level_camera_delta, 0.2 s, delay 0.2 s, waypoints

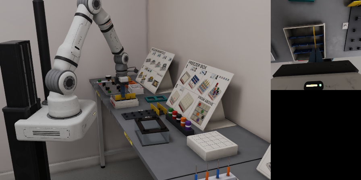R -90 493 1566, 0 100 -1, 30 -1 -95, 1. Base. Camera 1410, -1 28 96, 100 3 0

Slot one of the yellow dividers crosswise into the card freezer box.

R500511500500500500499
